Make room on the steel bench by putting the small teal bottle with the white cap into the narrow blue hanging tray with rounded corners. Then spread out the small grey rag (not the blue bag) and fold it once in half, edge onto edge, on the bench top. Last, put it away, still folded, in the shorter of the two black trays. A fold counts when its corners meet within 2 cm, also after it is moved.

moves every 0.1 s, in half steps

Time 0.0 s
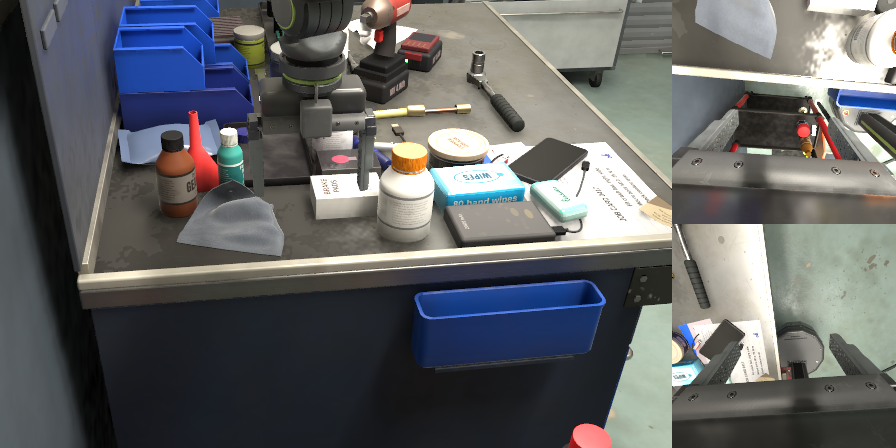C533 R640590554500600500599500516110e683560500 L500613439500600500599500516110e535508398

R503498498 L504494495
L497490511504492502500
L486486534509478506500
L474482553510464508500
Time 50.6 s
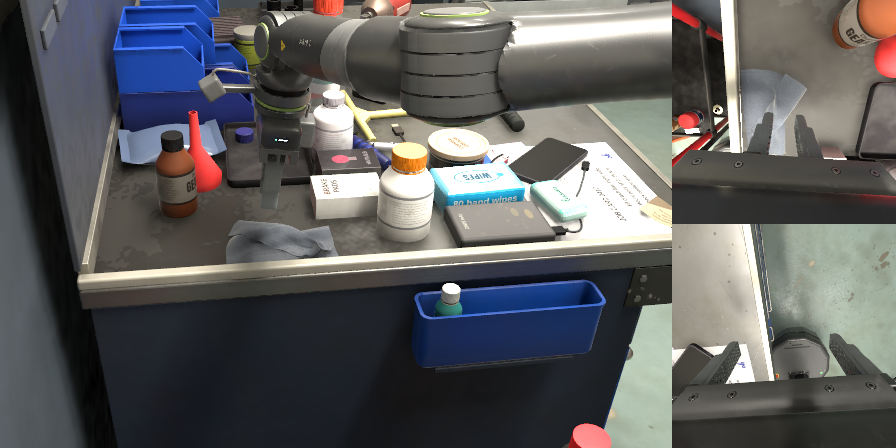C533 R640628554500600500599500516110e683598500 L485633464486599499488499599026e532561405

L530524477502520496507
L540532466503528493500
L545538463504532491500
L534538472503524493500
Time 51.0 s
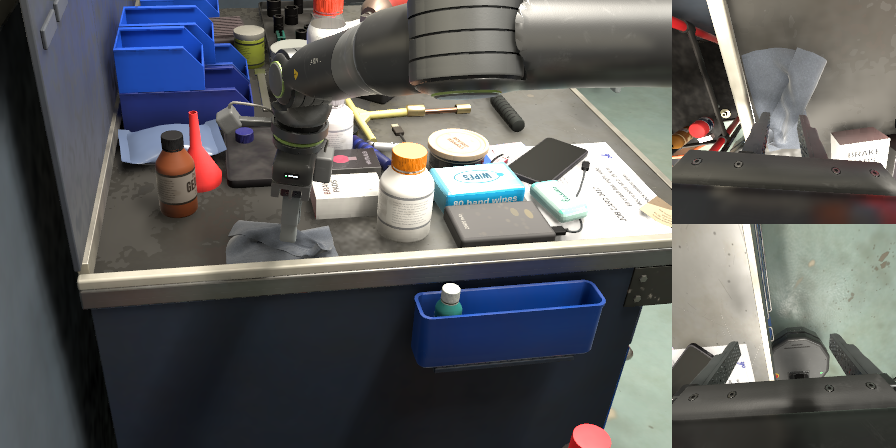C533 R640628554500600500599500516110e683598500 L493641457492600503509498600033e533553401

L518534484502512496500
L509530492
L505524497
L503512498
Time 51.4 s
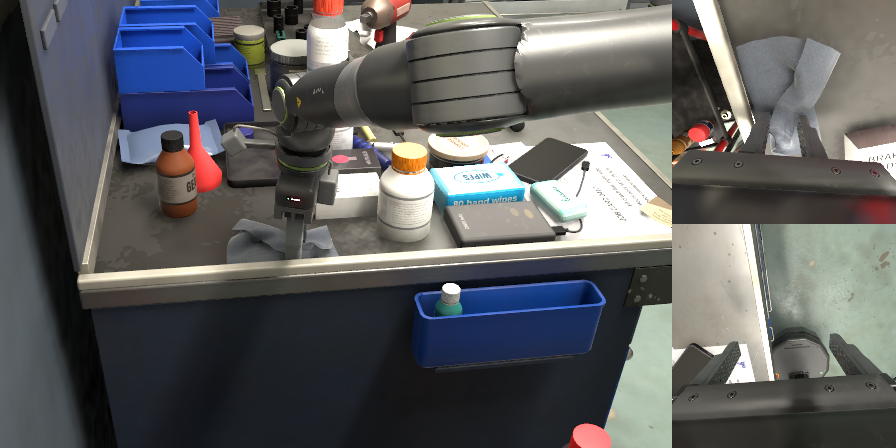C533 R640628554500600500599500516110e683598500 L494647456493600504513497599033e534560398

L502506496500500500505
L502506499
L503506501500500500510
L504506502
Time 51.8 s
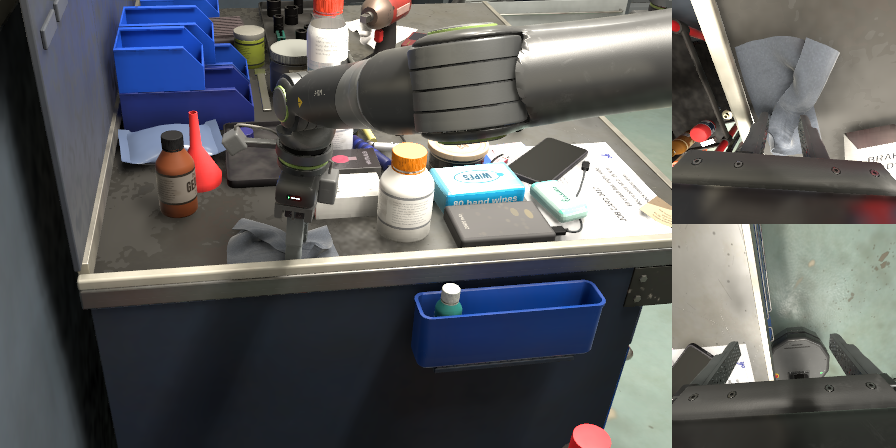C533 R641628554500600500599500516110e683598500 L494647457493600503513498599042e534562398

L504506502503498501513
L503506501
L503506501500500500504
L504506502
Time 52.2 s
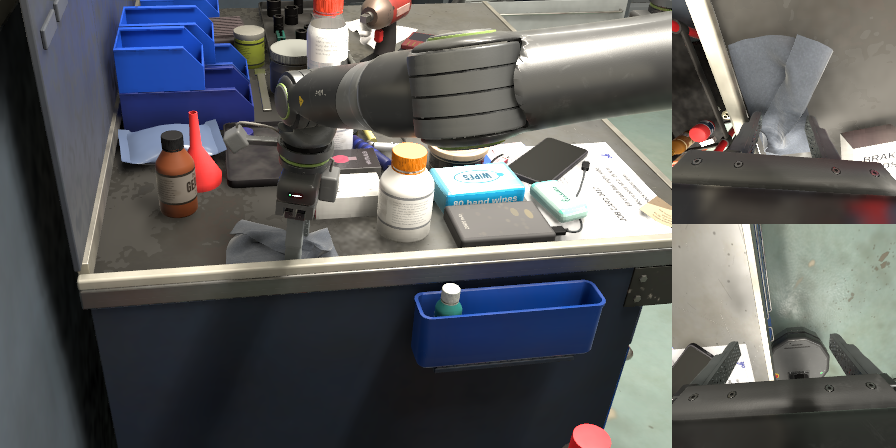C533 R641628554500600500599500516110e683598500 L494647458493600503513498599053e534564399

L504506502502498499505
L502506503
L504506502
L504506502503500501500
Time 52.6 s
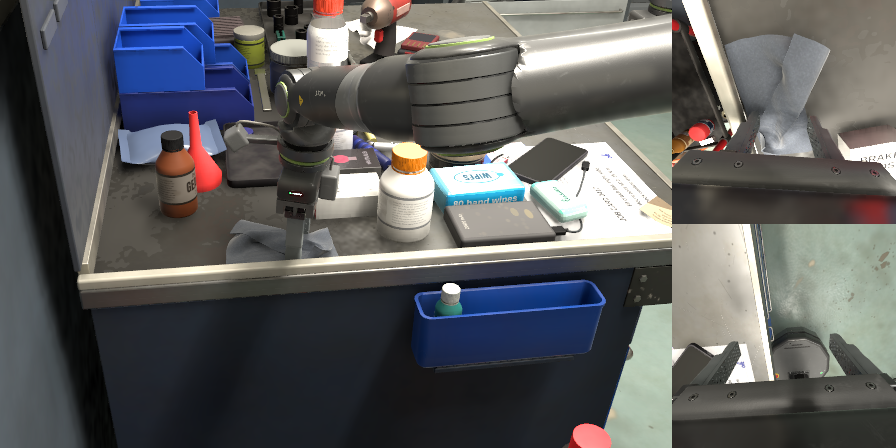C533 R640628554500600500599500516110e683598500 L494647459493600502513499599058e534565399

hold
hold
L502502499503498501497
L502484499503498501509
L498464501503496501490
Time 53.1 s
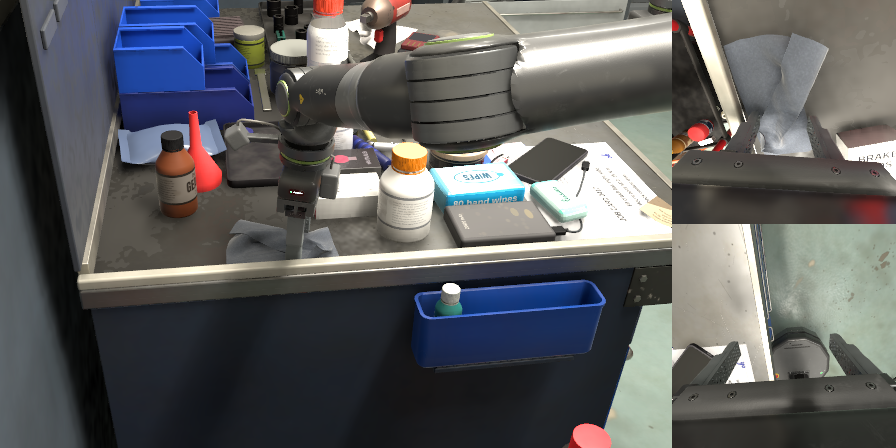C533 R640628554500600500599500516110e683598500 L494646459493600503512498599057e534563399

L485444509499484503500
L474434518499472506500
L469442519497468507474
L473460514497474507500
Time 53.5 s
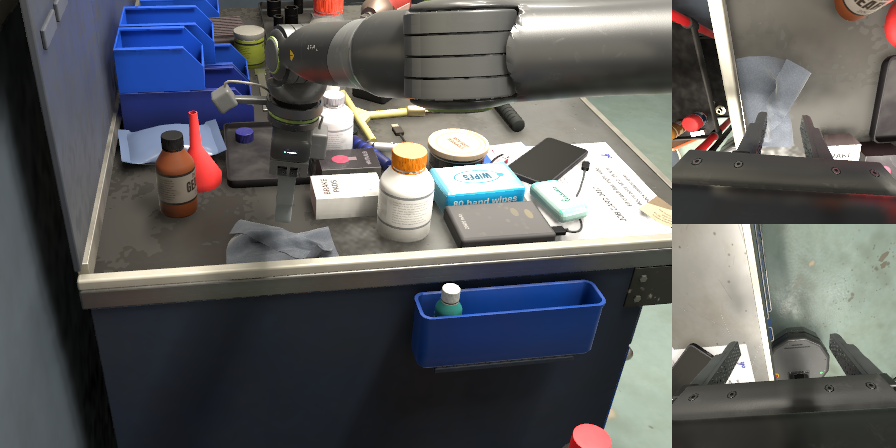C533 R641628554500600500599500516110e683598500 L489634463489599500495499600033e533558403

L485480507499484503500
L497490499
hold
hold
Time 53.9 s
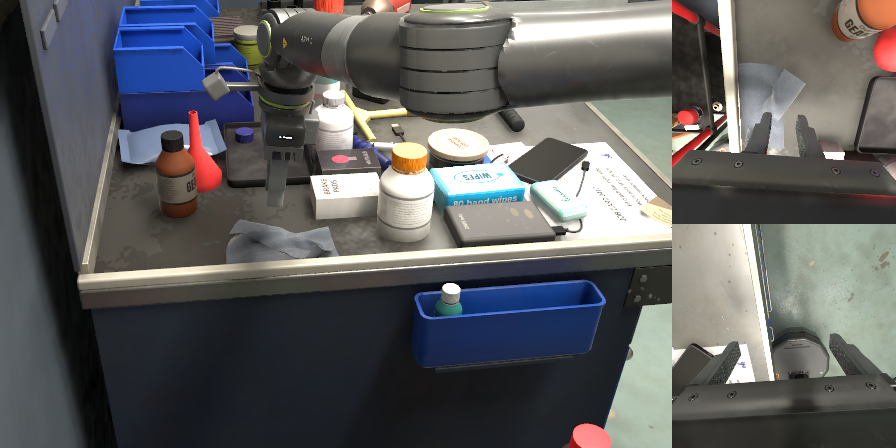C533 R640628554500600500599500516110e683598500 L486632465488599499488500599029e532560405

hold
hold
hold
L503498498
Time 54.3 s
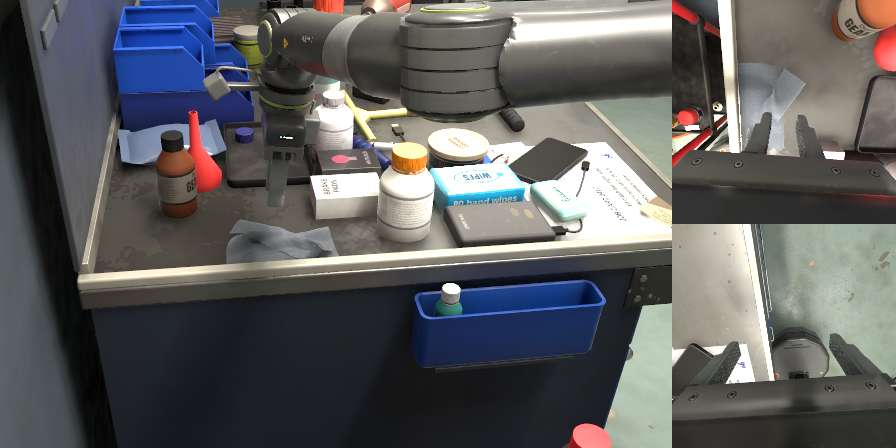C533 R640628554500600500599500516110e683598500 L486632465488599499488500599029e532560405

hold
hold
hold
L483514484506508501496
L464532473510514501500
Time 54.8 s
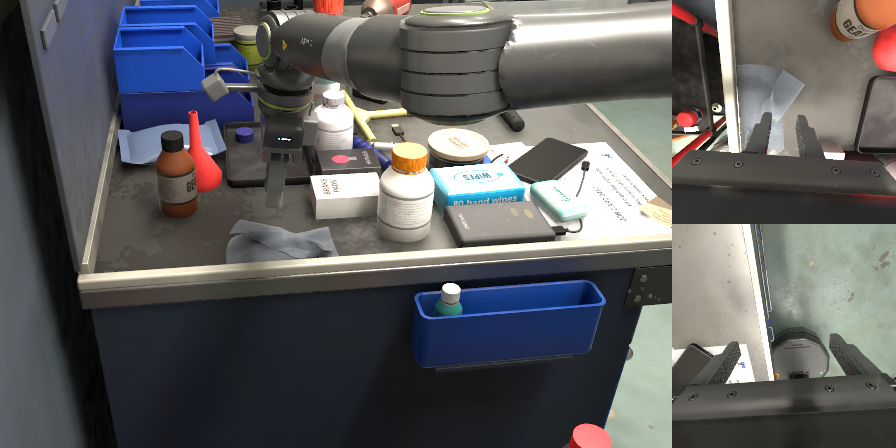C533 R641628554500600500599500516110e683598500 L485633464488599501490498600029e533561404

L459546469512514500495
L465548474509514499500
L482542485
L497532495501502502495
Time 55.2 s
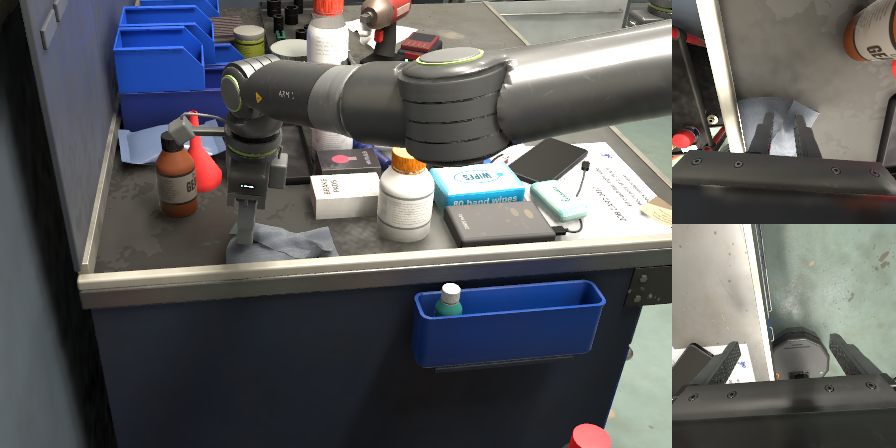C533 R640628554500600500599500516110e683598500 L477644459490599508499492600024e534571404

L503516501
L504502502501500502495
L504496502
L504498502500500500495
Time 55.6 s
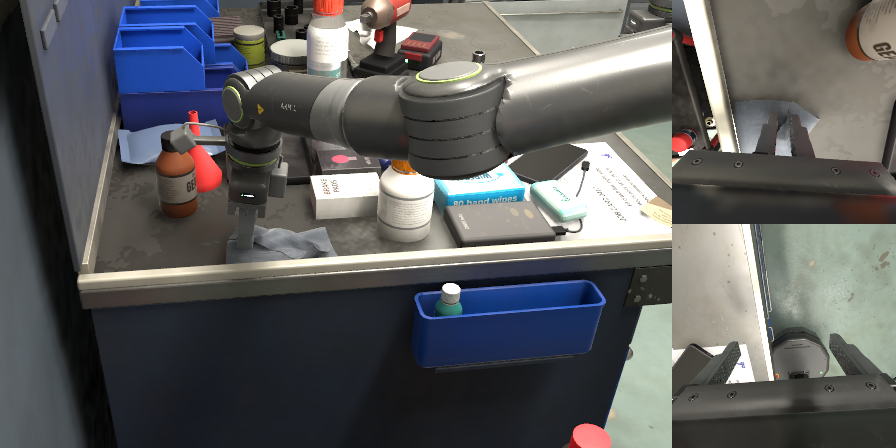C533 R641628554500600500599500516110e683598500 L477646460489599509500491600014e534574405

L504498502
L502498503500500500497
L502498503
L504498502500500500497
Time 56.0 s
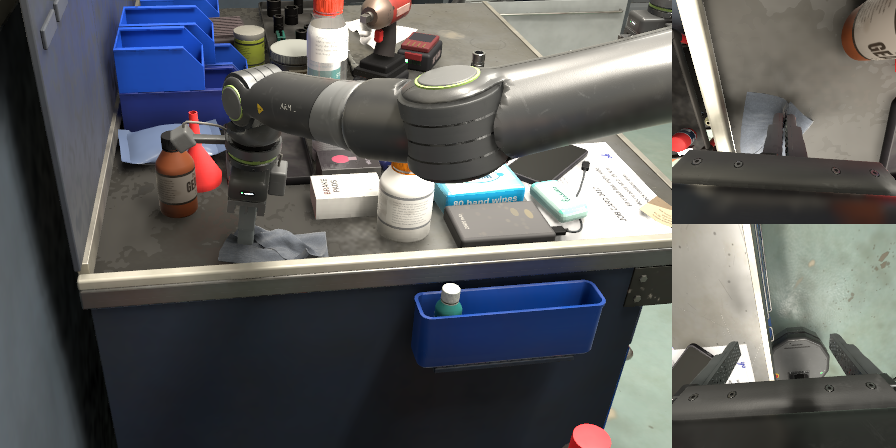C533 R640628554500600500599500516110e683598500 L477647461489599508500492600003e534575406

hold
hold
L503498498501500502505
L502496496501496502500
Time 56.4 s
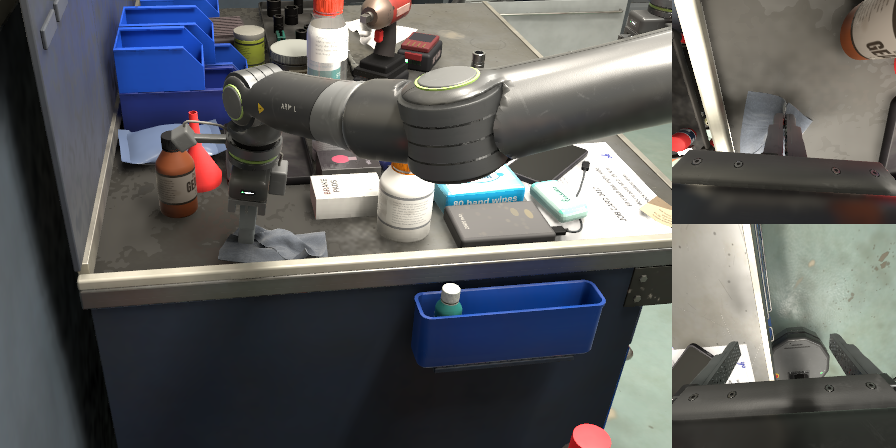C533 R640628554500600500599500516110e683598500 L477647462489599508500491600002e534575406

L500486493496484500500
L501476490490472499500
L505476481492470498500
L507484470493474500500
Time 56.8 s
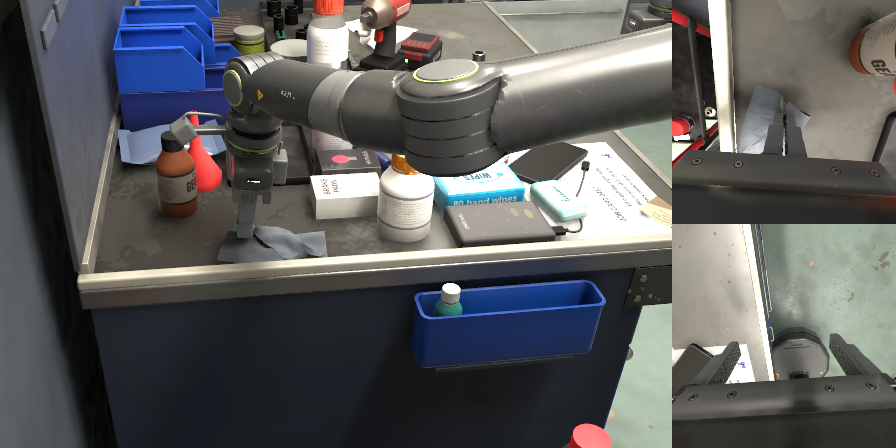C533 R640628554500600500599500516110e683598500 L477643460489599502483497598003e534573407

L510490463494480499500
L511492468497484499500
L508496479497490499500
hold
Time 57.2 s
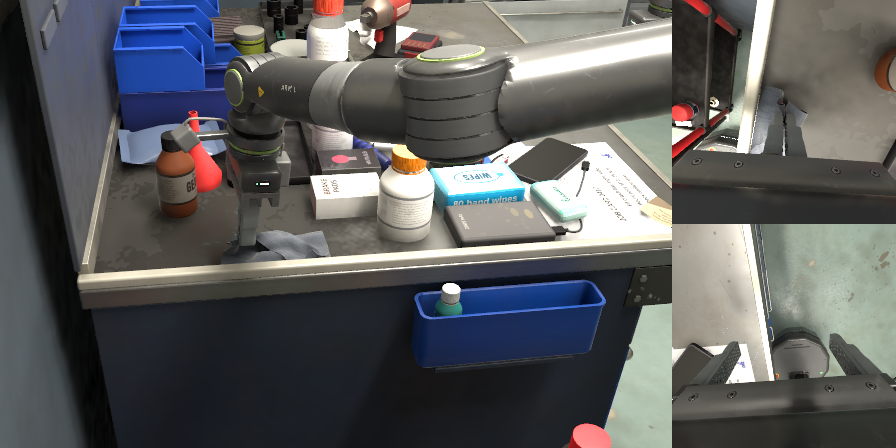C533 R640628554500600500599500516110e683598500 L478642454489599497471500596003e533569404

hold
hold
L502480511501506502500
L500464526503512501500
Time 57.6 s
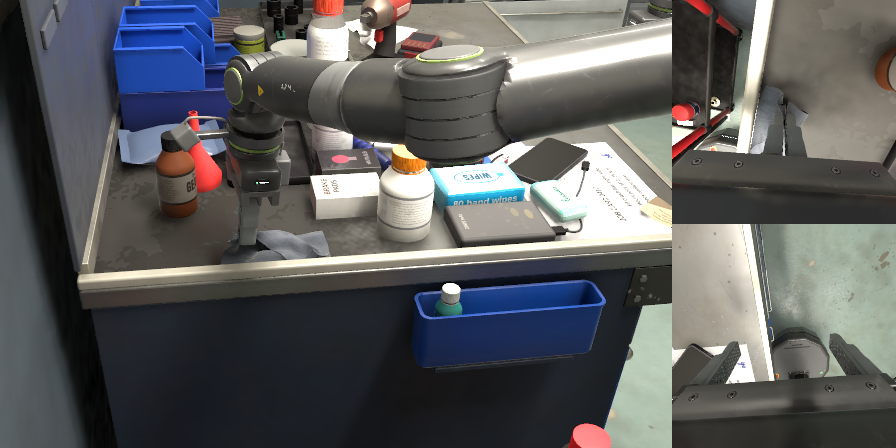C533 R640628554500600500599500516110e683598500 L478641455489599497472500596003e533569404

L498460534502514499500
L497464537500512500500
L497466537500512500500
L498470534500510500500
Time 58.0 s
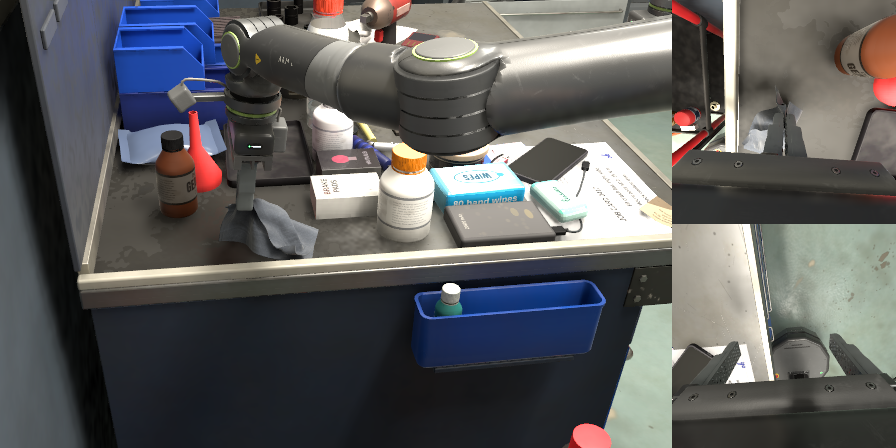C533 R640628554500600500599500516110e683598500 L476633464490599499482500598003e532570411

L500480519500506500500
L505492504
hold
hold
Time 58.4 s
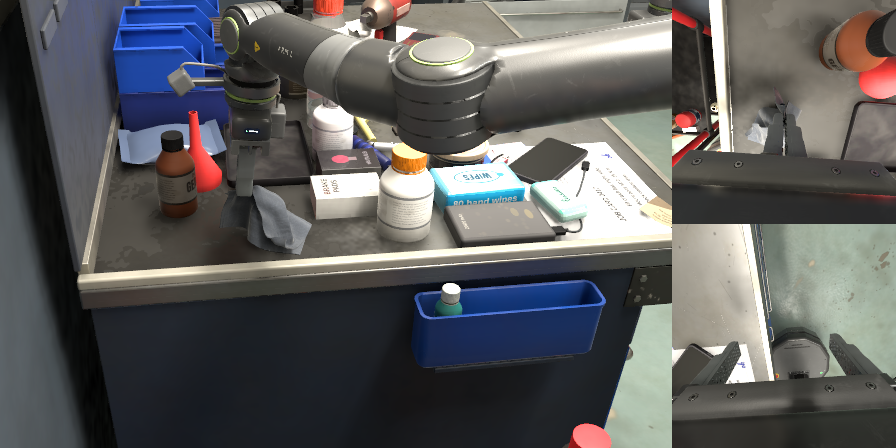C533 R640628554500600500599500516110e683598500 L476631467490599499485500599003e532571413

hold
hold
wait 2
L497514488
L493530481
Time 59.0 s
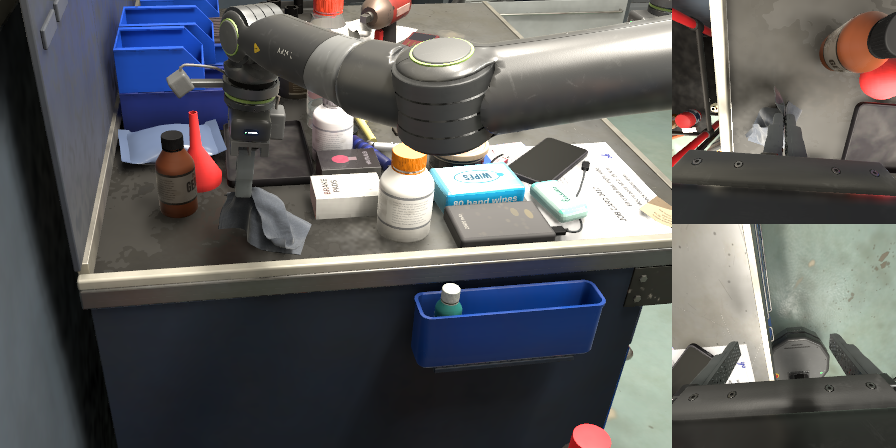C533 R640628554500600500599500516110e683598500 L476633466490599499485500599003e532572413

L490536480
L490534480499498503500
L494532483
L496530486
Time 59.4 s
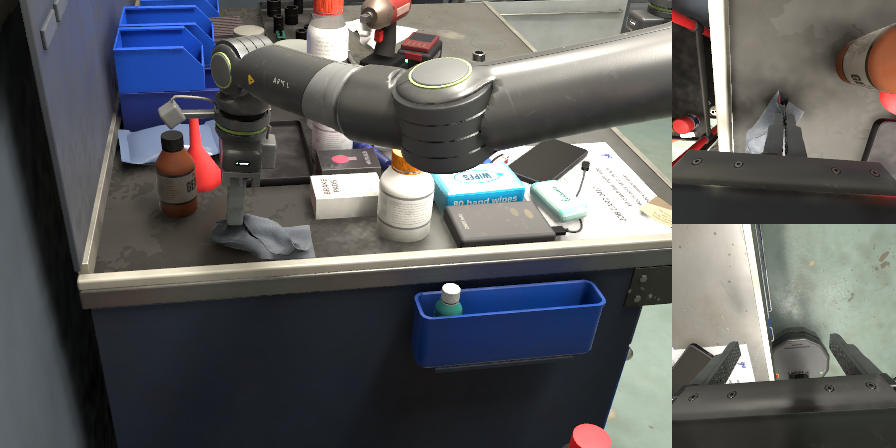C533 R640628554500600500599500516110e683598500 L473641462489599498484500599003e533577414

L497528488
L498524489500500500515
L500514493
hold
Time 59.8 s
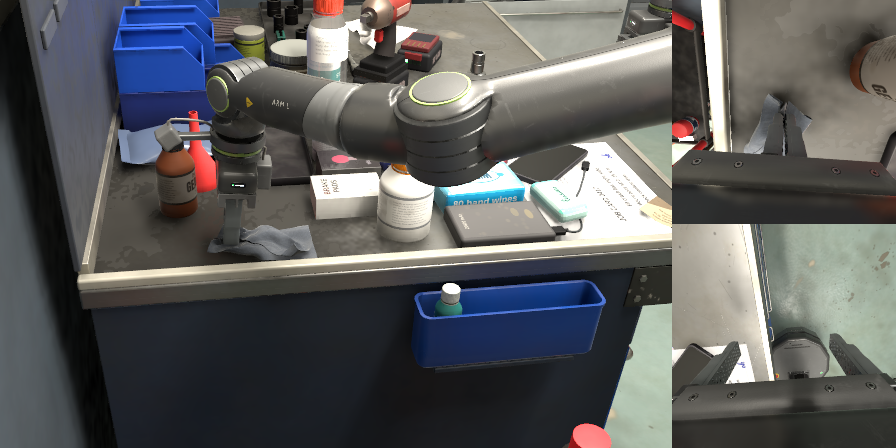C533 R640628554500600500599500516110e683598500 L472647461489599498484500599003e534581415

hold
L502498496
hold
L505492497
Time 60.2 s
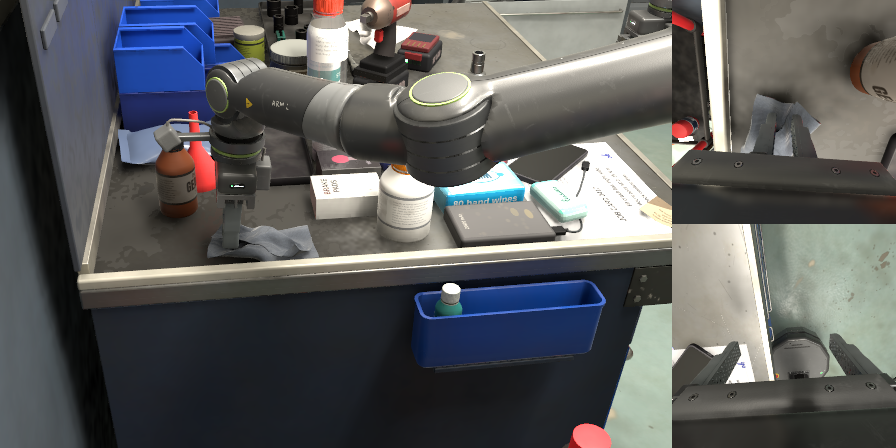C533 R640628554500600500599500516110e683598500 L471647461489599498484500599018e534581415

L506474499
L509456499500500500497
L529444505501502502500
L548442510499504503496
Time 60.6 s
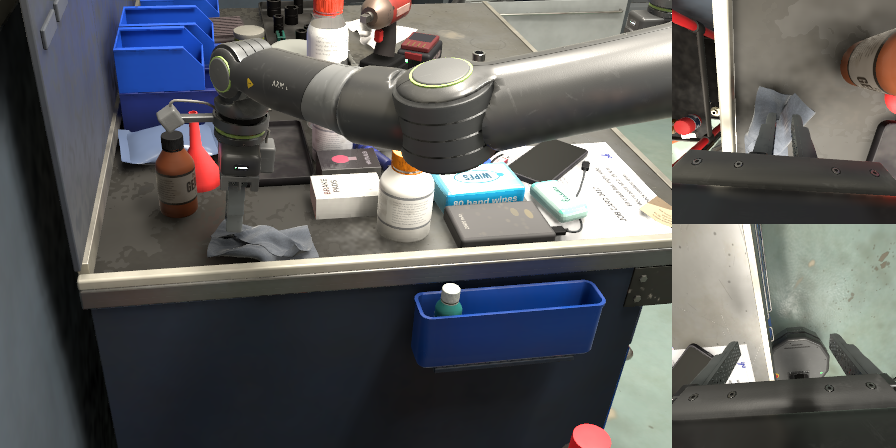C533 R640628554500600500599500516110e683598500 L474639462489599498485500599015e533574411

L551450511499506503500
L543462509
L526480505
hold
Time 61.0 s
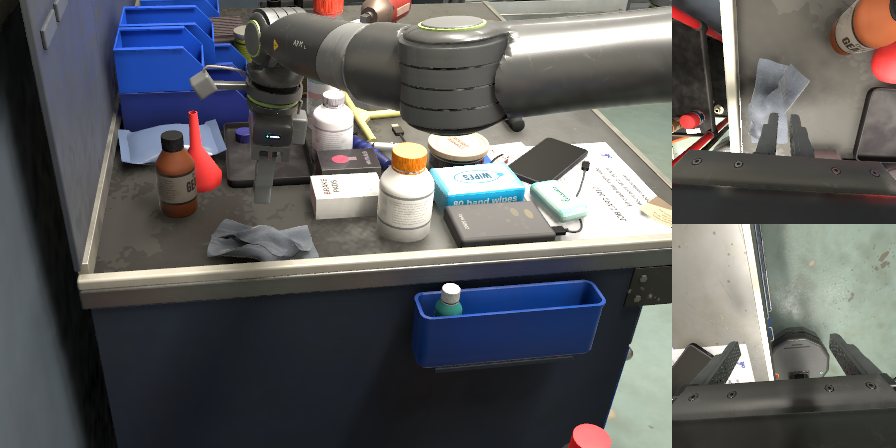C533 R641628554500600500599500516110e683598500 L482631464487599498487500599014e532563406

hold
hold
L504496495
hold
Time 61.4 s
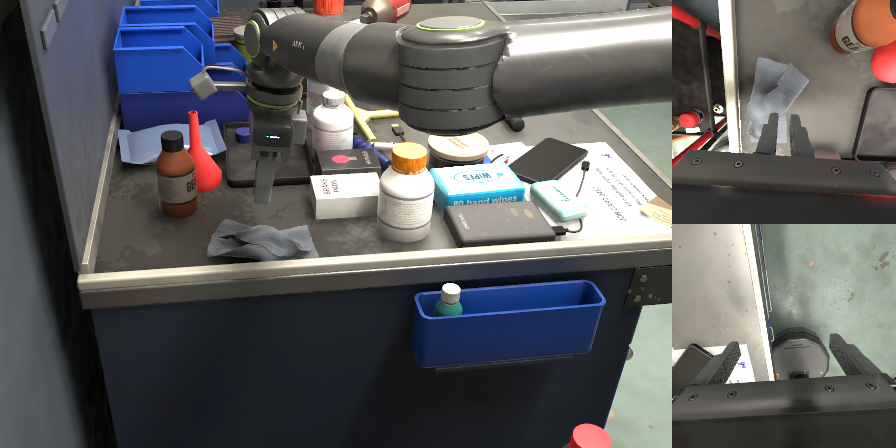C533 R640628554500600500599500516110e683598500 L482632464488599498487500599014e532563406

L499502487502508499496
L487516471503518498500
L475528456504528495494
L470538448506536494500
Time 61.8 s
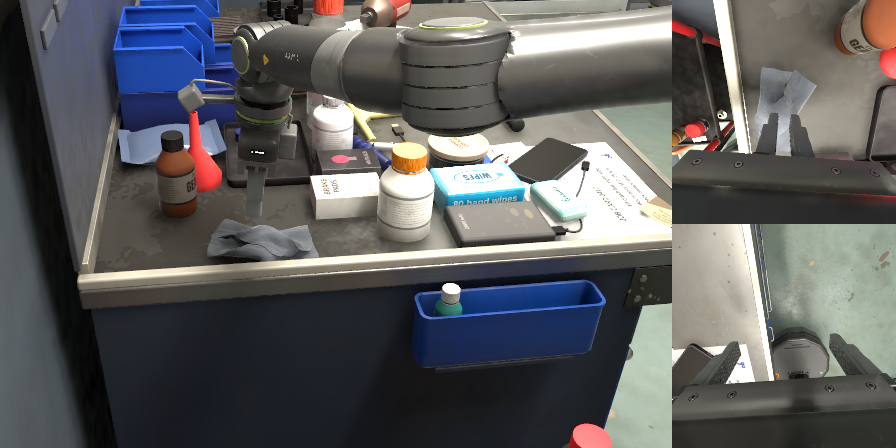C533 R640628554500600500599500516110e683598500 L479635459490600502500498600008e533564404

L475542456506530494500
L489538474503516498500
L499532491
L503528498
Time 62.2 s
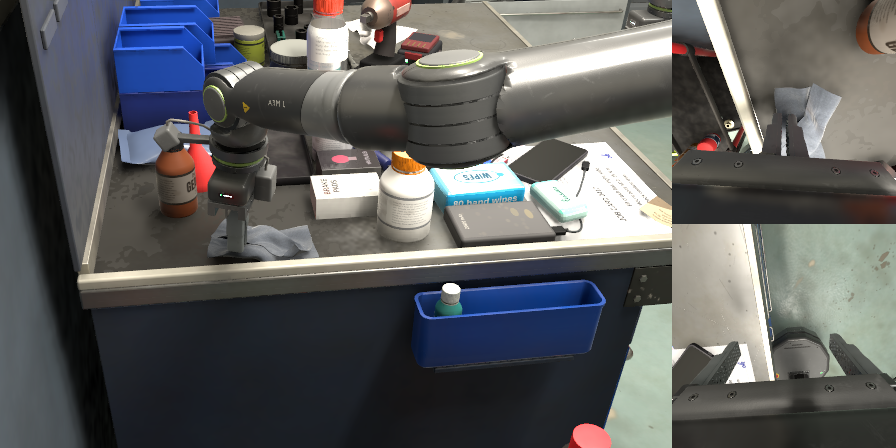C533 R640628554500600500599500516110e683598500 L475645453494600506515495599005e534571404

L503520498498500501497
L503508498
L504502500500500500514
L504502507
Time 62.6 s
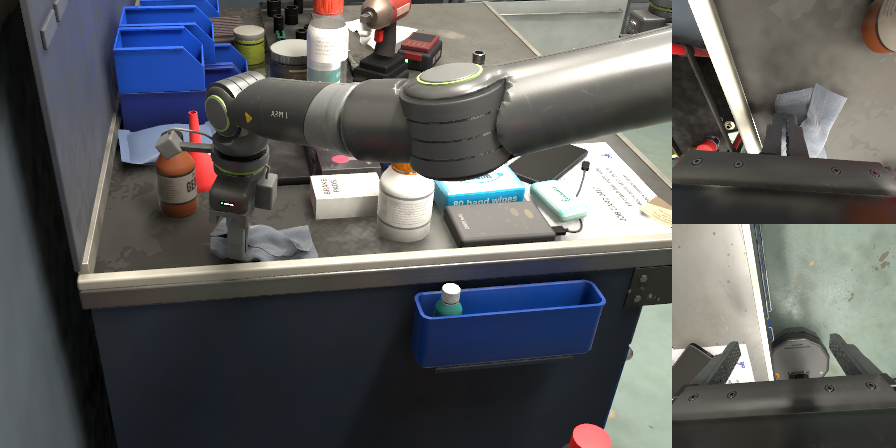C533 R641628554500600500599500516110e683598500 L475647454493600505515496599005e534574405

L506502513500500500529
L507502515
L508500516500498500540
L507502515498498501538
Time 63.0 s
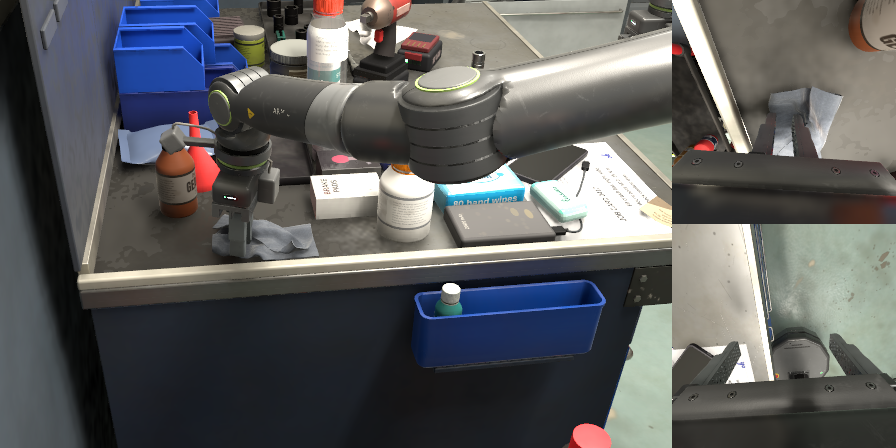C533 R641628554500600500599500516110e683598500 L476647457493600505515496599026e534576407

L506502513500500500538
L506502513500500500500
L506502513500500500525
L507502515
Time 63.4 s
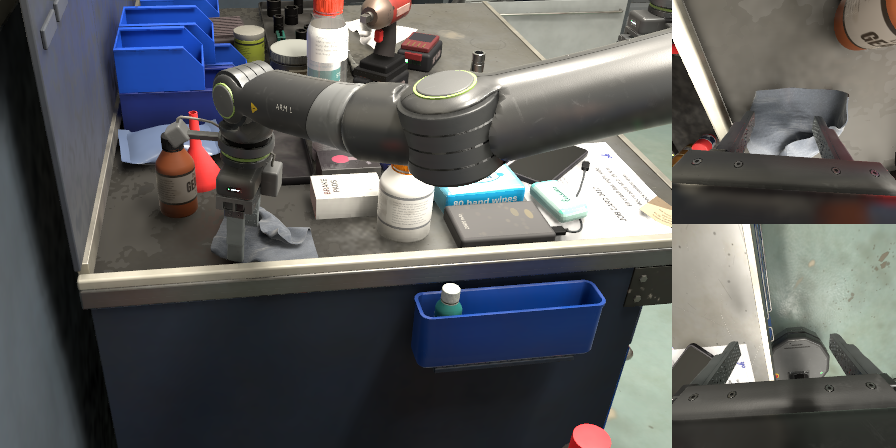C533 R640628554500600500599500516110e683598500 L476647461493600504515497599071e534579410

L507502515500500500517
L507502515
L505502516501498502516
L505502516
